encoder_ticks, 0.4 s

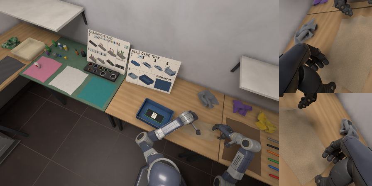R joints 3 23 -1 105 22 -96 -28, 492 -143 72, 0 1 -100, 82 57 1, 43, tips 15 18 124, 21 76 126, 4 75 125, -12 76 121, -27 78 109. L joints 31 40 -59 101 37 -81 3, 498 60 72, 0 0 -100, -79 61 0, 42, tips 15 -19 124, 21 -75 125, 4 -76 125, -13 -76 122, -28 -78 110. Torso joints 500. Base. Camera 61 334 1004, 48 15 -86, 37 -93 5
2078,2315,2039,3241,2295,955,1731,43,15,18,124,21,76,126,4,75,125,-12,76,121,-27,78,109,2404,2504,1378,3197,2465,1126,2084,42,15,-19,124,21,-75,125,4,-76,125,-13,-76,122,-28,-78,110,500,0,0,2048

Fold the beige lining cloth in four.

2063,2278,2034,3290,2248,964,1800,43,15,18,125,21,76,125,4,75,125,-13,76,121,-27,79,109,2401,2477,1368,3243,2393,1093,2172,43,15,-18,125,22,-75,125,4,-75,125,-13,-76,122,-28,-78,110,500,0,0,2048
